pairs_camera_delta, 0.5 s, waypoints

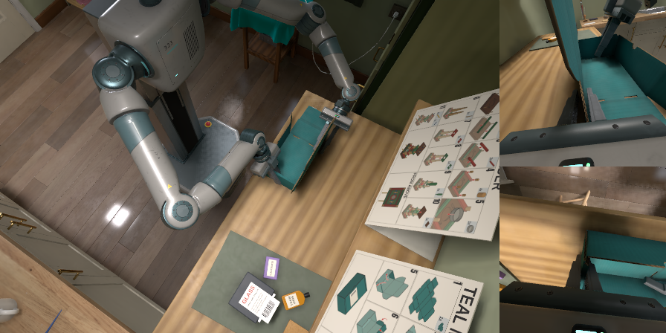R 117 53 1188, 41 55 72, 53 -79 30, 8. L 290 -72 1240, -46 87 17, -85 -48 19, 22. Base. Camera 2053, -1 -36 -93

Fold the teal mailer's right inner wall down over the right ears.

R: position x=-29 y=+41 z=-15 rotation rx=+0.2 ry=-0.6 rz=+0.2 grip=-8 | L: position x=+1 y=-6 z=-13 rotation rx=+0.0 ry=+0.4 rz=+0.3 grip=+3 | base forward=+0 left=+0 turn_left=-0.1
